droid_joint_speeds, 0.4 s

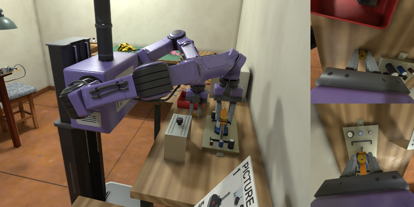R joints 114 16 75 77 -31 -107 -5, 536 -30 928, -1 0 -100, -99 -13 1, 36. L joints 122 46 60 121 80 88 132, 415 149 834, 0 0 -100, 100 1 0, 24. Torso joints 608. Base. Camera 492 -858 1329, -24 88 -41, 96 27 1

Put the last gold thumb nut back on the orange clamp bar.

[-0.32, 0.04, 0.45, 0.00, -0.19, -0.38, -1.85, 0.62, 0.00, 0.00, 0.00, 0.00, 0.00, 0.00, 0.00, 1.00, 0.000, 0.000, 0.000, 0.000]
